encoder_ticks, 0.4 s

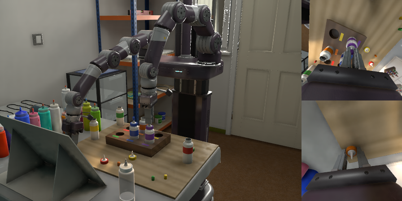R joints 3 98 -2 34 0 39 0, 642 -220 26, 19 -1 -98, 6 100 0, 32. L joints -15 35 39 82 0 25 -60, 445 87 157, -1 0 -100, 96 27 -1, 11. Torso joints 809. Base. Camera 1358 728 597, -78 -54 -30, -57 82 -1
2082,3168,2024,2437,2048,2487,2050,32,1879,2447,2488,2976,2047,2333,1370,11,809,0,0,2048

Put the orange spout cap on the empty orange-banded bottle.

2082,3170,2023,2436,2048,2487,2050,22,1880,2454,2490,2973,2047,2328,1369,26,809,0,0,2048
